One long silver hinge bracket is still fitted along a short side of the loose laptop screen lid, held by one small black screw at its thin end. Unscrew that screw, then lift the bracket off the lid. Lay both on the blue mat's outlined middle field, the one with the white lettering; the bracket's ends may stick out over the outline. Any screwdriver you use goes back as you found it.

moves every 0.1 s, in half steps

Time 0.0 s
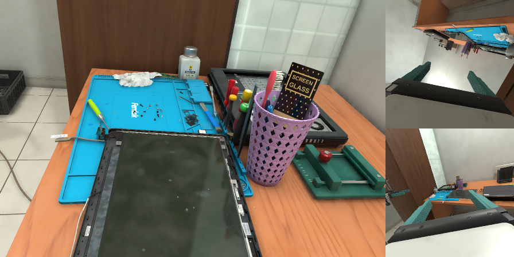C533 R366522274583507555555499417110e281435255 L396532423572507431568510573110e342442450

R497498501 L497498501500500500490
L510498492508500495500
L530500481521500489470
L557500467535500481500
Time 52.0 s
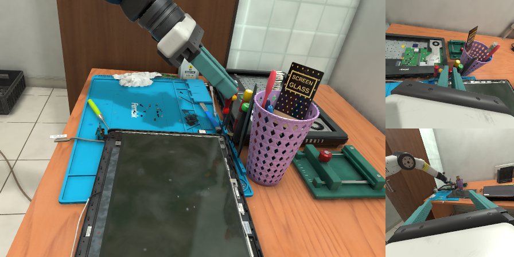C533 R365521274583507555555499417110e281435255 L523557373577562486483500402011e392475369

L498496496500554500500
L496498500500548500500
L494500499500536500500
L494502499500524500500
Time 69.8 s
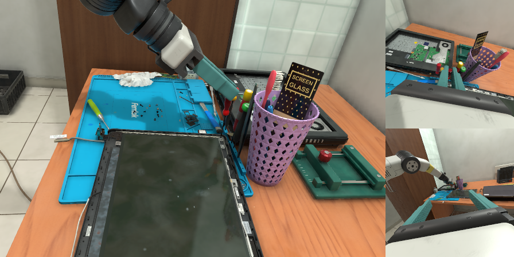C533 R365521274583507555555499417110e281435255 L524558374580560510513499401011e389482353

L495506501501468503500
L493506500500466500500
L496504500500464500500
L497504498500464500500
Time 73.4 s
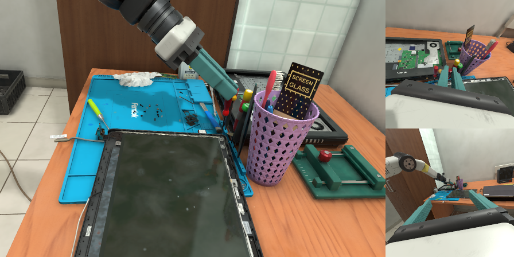C533 R365522274583507555555499417110e281435255 L524558373580559488484500401011e392477367

L493508503499466502500e492510451
L493508503499468502500e492522448
L493510503499472502500e491536441
L492510505497472501500e490556428
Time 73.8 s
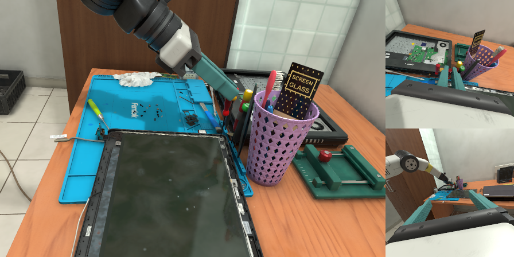C533 R365521274583507555555499417110e281435255 L524558373580559507508501400011e390480356

L492510505497470501500e485580421
L493508503499468502500e484598430
L496506500502466501500
L496506500502464501500
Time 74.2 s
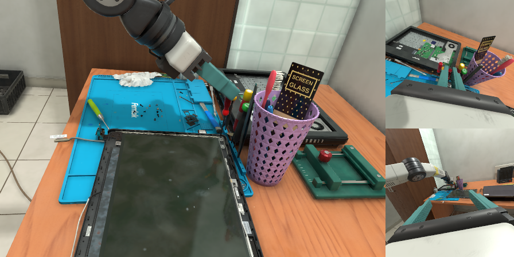C533 R365522274583507555555500417110e281435255 L523557374576560524531499405011e387496342

L496506500500464500500
L494504499501468498500
L495496501499482497500
L497488501498498499500
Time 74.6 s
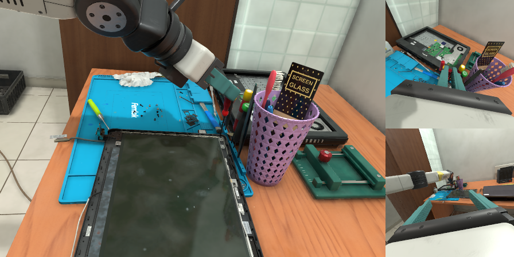C533 R365522274583507555555499417110e281435255 L523557374569559541550501414011e388507345

L500486500497518501500
L497490501498532499500
L496496502500534500500
L497498501502534501500
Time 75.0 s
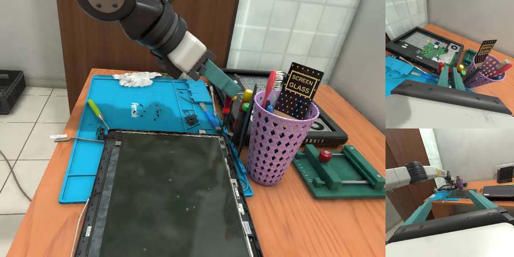C533 R365521274583507555555499417110e281435255 L523556374576560527533499406011e386497341

L496498502500534500500e511426540
L496498500500532500500e515426560
L495500497502532501500
L497498498499532502500
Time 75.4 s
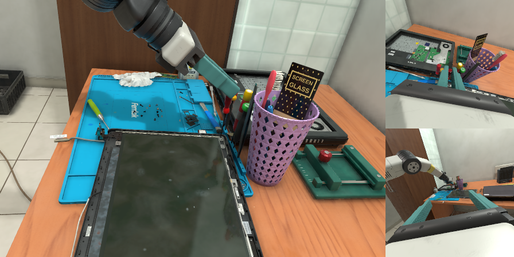C533 R365521274583507555555499417110e281435255 L523556374580559509511500401011e389480354

L497496498499532502500
L495496497500534500500
L496498495500540500500
L498498496500552500500
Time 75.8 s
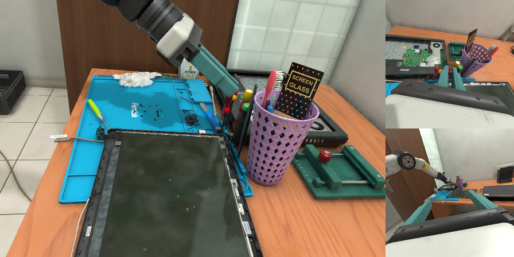C533 R365521274583507555555499417110e281435255 L524556373579560488485500401011e392475369

L495498497500554500500
L494500499500546500500
L495502497500534500500
L494500499500522500500
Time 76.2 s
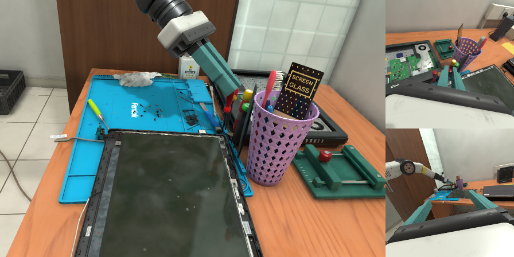C533 R366521274583507555555499417110e281435255 L524556372571560463453500412011e394483381

L494498499500512500500
hold
L496500500
hold
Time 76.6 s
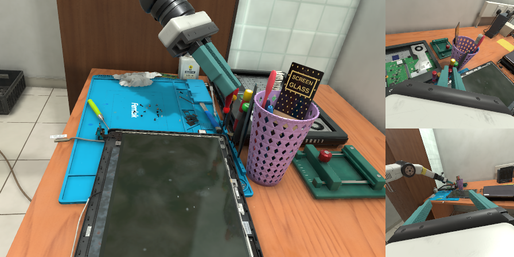C533 R366522274583507555555499417110e281435255 L523556372569560459449500414011e395486383

hold
L496506500499500497500
L497514501499498497500
L498510503498486499500
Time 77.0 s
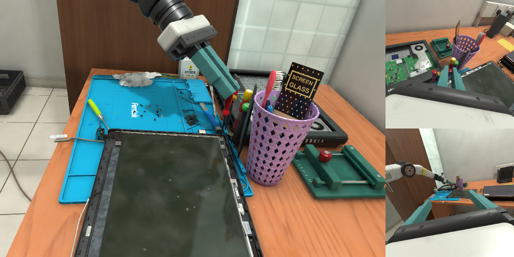C533 R365521274583507555555499417110e281435255 L523557372570559459449500414011e395486383

L497506501500472500500
L497506501502464501500
L495506501500464500500e492474448
L496506502499464502500e492484451
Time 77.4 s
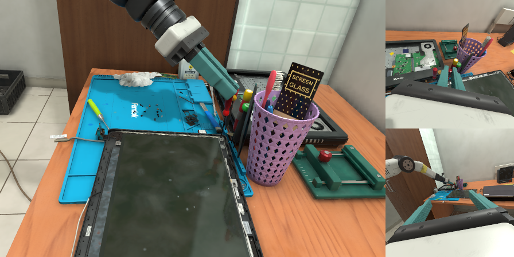C533 R365521274583507555555499417110e281435255 L523557373578558477471500404011e393478375

L495506501499464502500
L493506503499464502500
L493508503499466502500
L495510501499470502500e502498515
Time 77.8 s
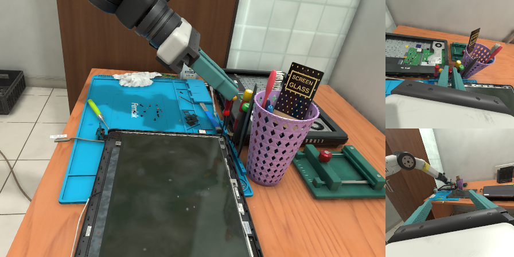C533 R365522274583507555555499417110e281435255 L524557373581559498497500400011e391475366

L492508502498474499500e506496548
L493506503497476501500
L495506501499474502500
L493506503497468501500
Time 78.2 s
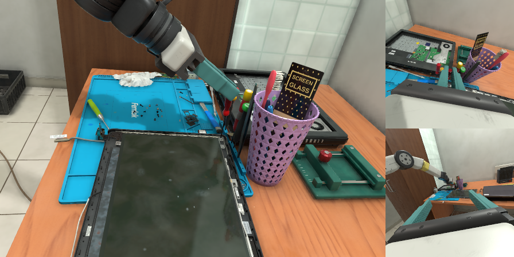C533 R365521274583507555555499417110e281435255 L524557373580558515518501402011e392475372

L495506501497466501500
L495506501497466501500
L495506501497464501500
L495504501497466501500
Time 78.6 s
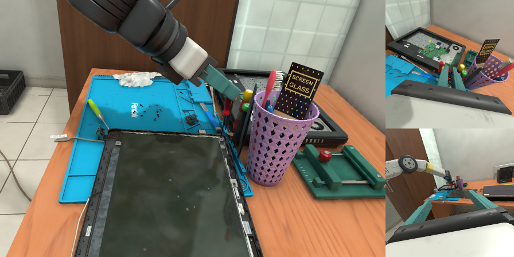C533 R365521274583507555555499417110e281435255 L523557374573558535543500410011e393484367

L495498501497478501500
L496488502497494501500
L498486499500514500500
L498488499500532500500
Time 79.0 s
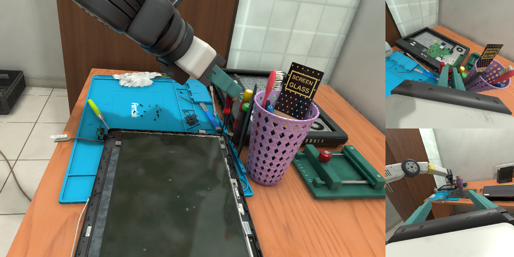C533 R366522274583507555555499417110e281435255 L524556374571559539548500412011e394487366

L497494501498550499500
L497496501498562499500
L495498497499556502500
L495500497499544502500
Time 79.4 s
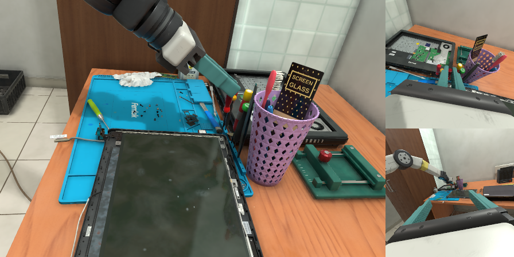C533 R365521274583507555555499417110e281435255 L524556373580559508510500401011e392473376

L495496497499538497500
L497494498499538497500
L497496498500548500500
L496500500499554502500
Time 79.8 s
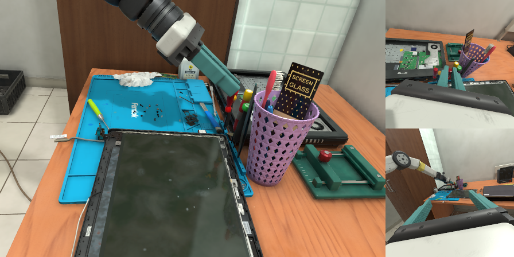C533 R366521274583507555555499417110e281435255 L524555373579558483479500402011e392473383

L491502499499548502500
L496498500500536500500
L495496497501526498500
L494498499499516497500
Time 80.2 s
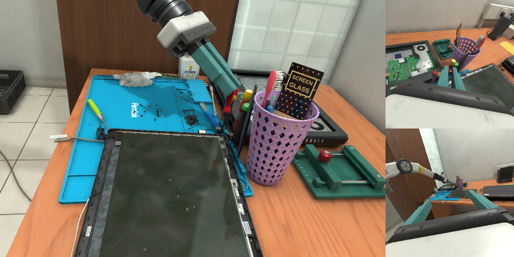C533 R366522274583507555555499417110e281435255 L523556372570559461451500413011e394481390

L496498502498508499500
hold
hold
hold
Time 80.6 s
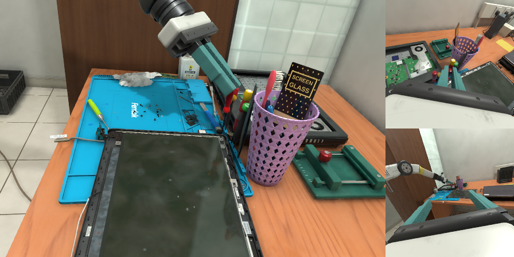C533 R366521274583507555555499417110e281435255 L523556372569559458448500414011e394484391

L497508501
L497516501500496500500
L496510500501484498500
L496504500501470498500
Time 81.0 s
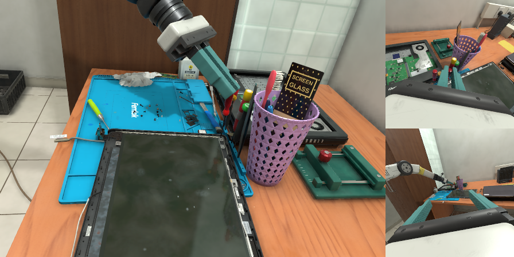C533 R365521274583507555555499417110e281435255 L523558373572558462453500412011e394482390

L496504500500466500500
L496504500499466502500
L497504501499464502500
L495506501499464502500e499492495
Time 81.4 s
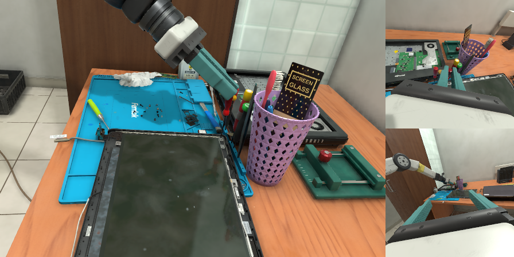C533 R365521274583507555555499417110e281435255 L524558373579559483478501402011e393474386

L493506500499464502500e500502507
L493506503497464501500e502508492
L493506500498466499500
L493506500498466499500
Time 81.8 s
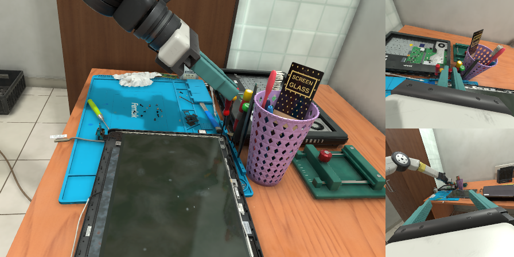C533 R365521274583507555555499417110e281435255 L524558373581558504505501400011e393474384

L495504501497464501500
L495504501497464501500
L495504501497464501500
L495504501497464501500
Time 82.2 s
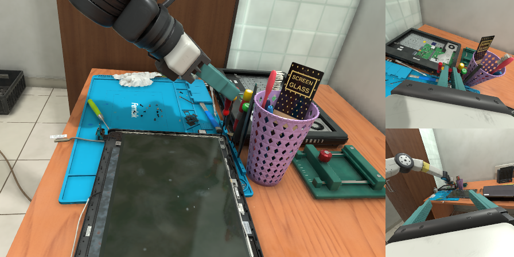C533 R365522274583507555555499417110e281435255 L523558374577558526532500405011e393479376

L494504499498464499500
L495504497500468500500
L496496500497480501500
L497488501497496501500
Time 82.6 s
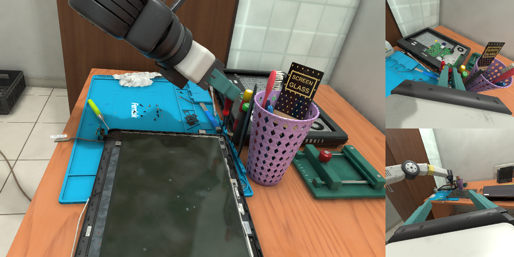C533 R366522274583507555555500417110e281435255 L523557374569559542552501414011e394492368

L497484501498516499500
L497488501498534499500
L497494498500552500500
L498498496500560500500
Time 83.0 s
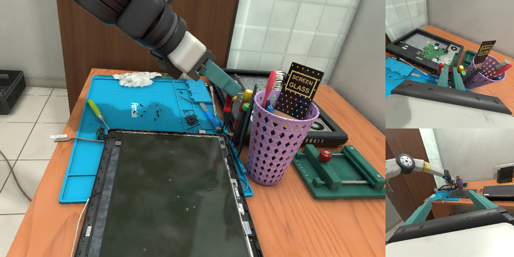C533 R365521274583507555555499417110e281435255 L524556374577558525530500405011e393478376

L496498495499550502500
L495498497499534502500
L494498499498526499500
L496498502498524499500
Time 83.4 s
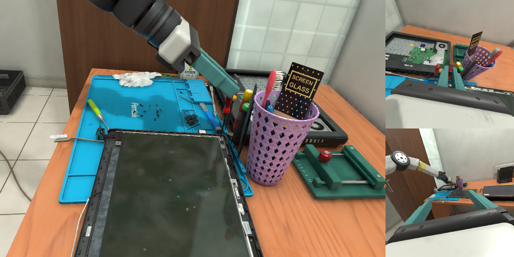C533 R366522274583507555555499417110e281435255 L523556373581559501501500400011e392473385

L496502500500524500500e500502488
L497498498500528500500e501504463
L499492495500542500500e505516491
L497492498500550500500e508532526
